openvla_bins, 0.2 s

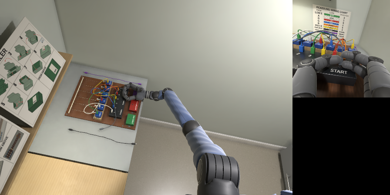R -180 -51 1801, -99 -15 5, 16 -87 46, 2, tips 0 -13 158, 15 11 159, -15 12 160. Base. Camera 1557, 12 -54 -83

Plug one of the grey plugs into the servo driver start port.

127 128 127 128 128 128 0 128 116 135 128 139 132 128 138 133 128 128 128
